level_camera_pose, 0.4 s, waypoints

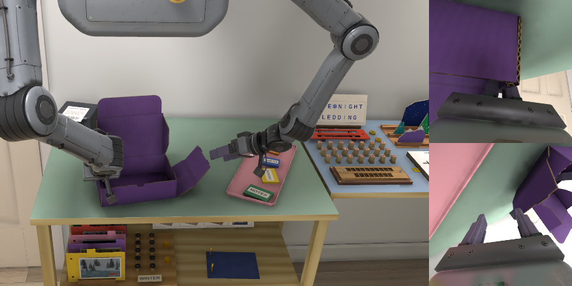R 84 795 1296, -77 55 33, -60 -45 -66, 64. L -270 827 1183, -24 71 67, -95 -3 -31, 13. Base. Camera 870, 4 50 86, 100 -8 0
R521699574423555533440455434064 L432707546476571567405497469013 B500500500

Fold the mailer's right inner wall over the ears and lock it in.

R507703569419552528445452432070 L432707546476571566405497469011
